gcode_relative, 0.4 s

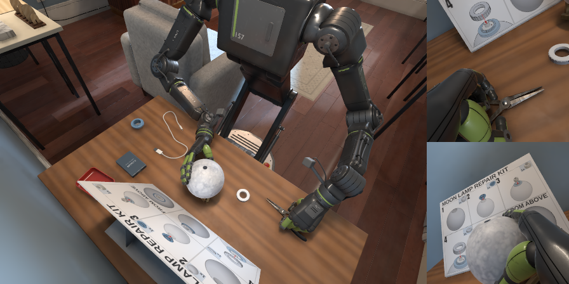R 466 112 87, 46 85 -24, 85 -34 41, 96, tips -5 -6 121, 23 124 115, 4 123 122, -14 120 117, -29 109 99. L 394 372 -5, -2 -25 -97, -100 8 0, 17, tips 17 -24 106, 18 -66 107, 6 -44 74, -10 -40 66, -22 -39 59. Base. Camera 737 298 699, -50 -33 -80, -60 80 5

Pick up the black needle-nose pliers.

T2 G91 G1 X0.0 Y0.0 Z0.0 A0.0 B0.0 C0.0 S0.0
T2 M100 (thumb) 1.8 -16.1 -6.9
T2 M100 (index) 3.1 17.9 -8.7
T2 M100 (middle) 0.0 -0.2 -3.3
T2 M100 (ring) 0.1 0.1 -2.4
T2 M100 (little) 0.8 0.0 -2.1
